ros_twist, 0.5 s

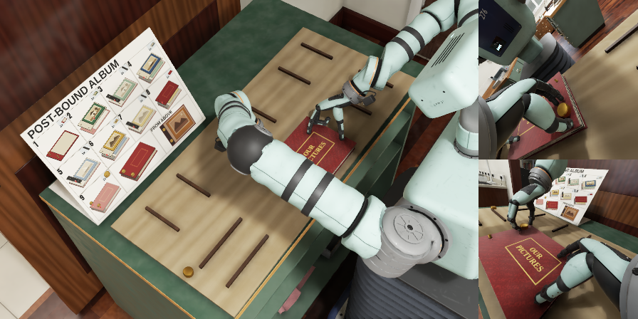R 413 -83 48, -19 54 -82, 94 34 1, 52, tips 13 -8 104, 13 77 106, 6 36 62. L 457 92 53, -3 0 -100, 98 18 -3, 37, tips 12 -14 104, 20 -64 105, 5 -64 105. Base. Camera -5 711 1226, 38 -42 -82, -80 -60 -6

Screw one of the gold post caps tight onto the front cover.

right_twist: {linear: {x: 0.000, y: 0.001, z: 0.000}, angular: {x: 0.00, y: 0.00, z: 0.00}}
right_gripper: {position: 0.050}
right_thumb: {thumb_x: 0.000, thumb_y: 0.000, thumb_z: 0.000}
right_index: {index_x: 0.001, index_y: 0.004, index_z: 0.000}
right_middle: {middle_x: 0.000, middle_y: 0.000, middle_z: 0.000}
left_twist: {linear: {x: -0.002, y: 0.002, z: 0.001}, angular: {x: 0.00, y: -0.01, z: 2.01}}
left_gripper: {position: 0.037}
left_thumb: {thumb_x: 0.000, thumb_y: 0.000, thumb_z: 0.000}
left_index: {index_x: 0.000, index_y: 0.000, index_z: 0.000}
left_middle: {middle_x: 0.000, middle_y: 0.000, middle_z: 0.000}
cmd_vel: {linear: {x: 0.000, y: 0.000}, angular: {z: 0.000}}
